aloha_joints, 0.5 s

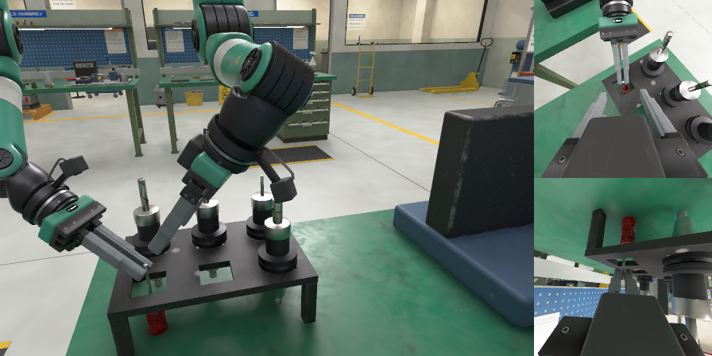R joints -29 10 39 82 -39 67, 255 115 118, 17 81 -57, -98 20 0, 7. L joints 22 10 77 -149 106 61, 268 176 191, -12 -58 -80, -98 20 0, 62. Torso joints 549. Base. Camera 667 319 426, -93 -3 -37, -3 100 -2
[0.379, 0.178, 1.337, -2.594, 1.854, 1.059, 0.77, -0.505, 0.183, 0.683, 1.439, -0.683, 1.162, 0.09, 0.549, 0.000, 0.000, 0.000]

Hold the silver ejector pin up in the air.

[0.379, 0.178, 1.336, -2.594, 1.854, 1.059, 0.77, -0.505, 0.182, 0.684, 1.438, -0.683, 1.163, 0.46, 0.549, 0.000, 0.000, 0.000]
